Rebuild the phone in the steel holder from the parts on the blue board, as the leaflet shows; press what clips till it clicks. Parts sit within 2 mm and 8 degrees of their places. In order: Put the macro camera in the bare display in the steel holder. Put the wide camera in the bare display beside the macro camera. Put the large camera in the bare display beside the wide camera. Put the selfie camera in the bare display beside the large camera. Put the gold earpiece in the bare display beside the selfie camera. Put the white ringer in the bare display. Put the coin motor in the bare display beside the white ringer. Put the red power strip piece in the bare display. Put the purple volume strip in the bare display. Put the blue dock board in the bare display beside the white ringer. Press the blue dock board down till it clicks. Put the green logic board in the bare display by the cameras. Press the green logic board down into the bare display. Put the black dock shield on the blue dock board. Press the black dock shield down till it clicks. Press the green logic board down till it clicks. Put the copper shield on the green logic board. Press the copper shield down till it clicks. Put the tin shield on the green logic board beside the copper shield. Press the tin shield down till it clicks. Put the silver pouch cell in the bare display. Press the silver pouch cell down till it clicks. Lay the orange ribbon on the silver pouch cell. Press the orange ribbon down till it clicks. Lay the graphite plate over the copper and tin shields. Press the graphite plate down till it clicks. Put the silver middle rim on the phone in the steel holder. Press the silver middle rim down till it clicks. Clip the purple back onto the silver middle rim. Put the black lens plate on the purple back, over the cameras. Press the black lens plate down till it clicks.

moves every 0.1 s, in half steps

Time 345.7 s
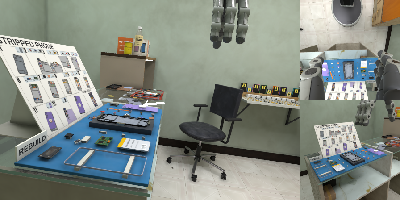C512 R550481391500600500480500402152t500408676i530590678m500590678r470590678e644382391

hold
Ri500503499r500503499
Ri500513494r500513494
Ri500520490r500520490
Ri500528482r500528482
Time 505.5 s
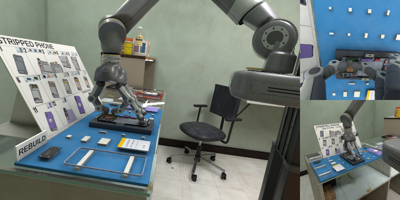C512 R469551411503600500599497490007t500483658i530617664m500514660r470616664e531413441

R500508500
R500506500
R500504500i500502498m500499500
Ri500501499
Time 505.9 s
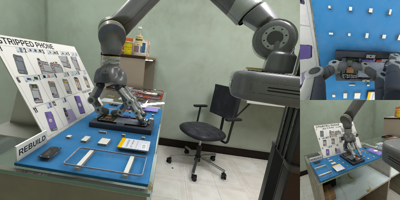C512 R469552411503600500599497490007t500484657i530616665m500514660r470616664e530414441

Rt500499500i500501500m500501500
Rt500497500m500502499
hold
Ri500501499m500502500
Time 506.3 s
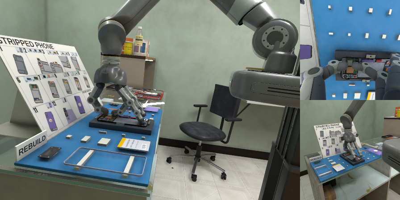C512 R469552411503600500599497490011t500481657i530616664m500516659r470616664e530414441

hold
hold
R500496500t500499501
R500492500t500504501i500508493m500497500r500509493
R501492502t500502500i500506495m500498499r500507495
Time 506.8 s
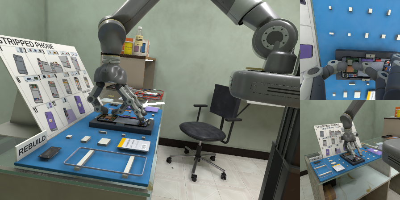C512 R469552411503600500599497490011t500481658i530618663m500516660r470617663e531414441

Ri500502498r500503498
Ri500503497m500499500r500502498
R502500499t500501500i500499501m500499500r500500499
R502502499t500499500i500504497m500500501r500503497
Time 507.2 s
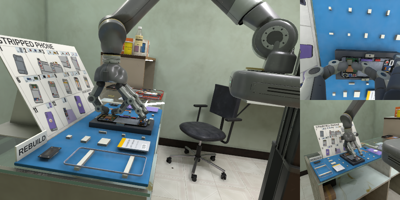C512 R469551411503600500599497490007t500483658i530622659m500514659r470622659e531413441

R500504500t500501500i500499501m500499500r500499501
R500508500i500502499r500502499
R500510500i500498502r500497503
R500512500i500496503m500499500r500495504
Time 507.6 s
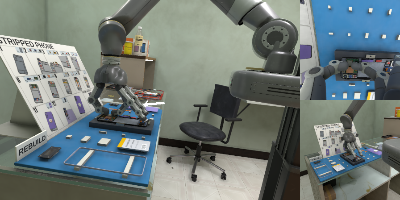C512 R469553411503600500599497490005t500484657i530623658m500513659r470623659e530414441

R501516502i500495504m500499500r500497503
R503520500i500497502r500497502
R503522500i500497502r500497502
Ri500497502r500497502
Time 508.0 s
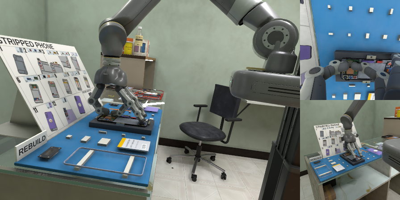C512 R469553411502600500599497490003t500486655i530618662m500512658r470620661e530414442

R502522499r500496503
hold
Rr500495504
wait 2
R503512500i500501500m500500502r500496503
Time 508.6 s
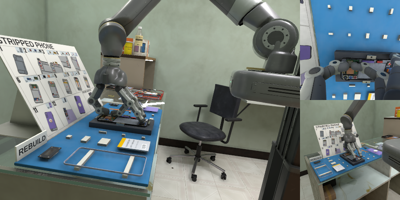C512 R469553411503600500599497490003t500486654i530616664m500512657r470620661e530415442

R503502500t500498503i500504497m500502502r500500501
R502496499t500497503i500507494m500504502r500504497
R502488499i500507494m500504502r500505496
R503484495500504500500t500496502i500506495r500505496
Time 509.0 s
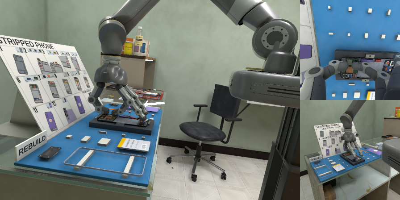C512 R469551411503600500599497489008t500484657i530623658m500515660r470623658e531414442

R507486489500510500500t500498501
R514484476500528500500
R522482458500548500500t500496500m500504500
R532484442501566502500t500488500m500512500
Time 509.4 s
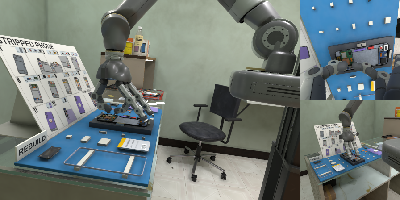C512 R473548404503600499592497462013t500481658i530625657m500517660r470625657e533409437

R539490431501576502500t500481501m500520502
R539494428501580502500t500482503m500518503
R538498430501580502500
R539502428500580500500
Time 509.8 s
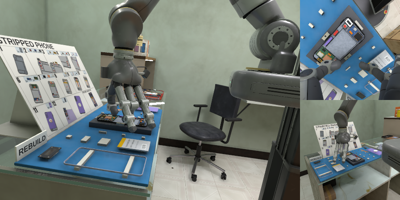C512 R482547388500600499554499416049t500463660i530625657m500536663r470625657e536403423

R541504427500580500500
R539506431501572502500
R539508434500562500500
R534510441500548500500
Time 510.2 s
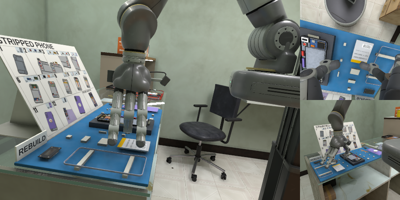C512 R490549373500600499504499400052t500461661i530625657m500537663r470625657e539400409

R527510451502534499500
R519508463500522500500
R514504476500512500500
R508502488
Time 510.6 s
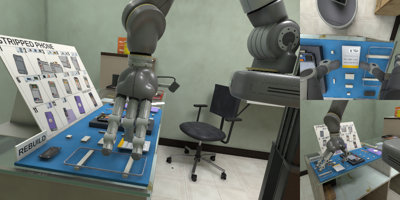C512 R494550366500600500489500401052t500461661i530625657m500537663r470625657e539400401

R504502492
hold
R500500500
hold
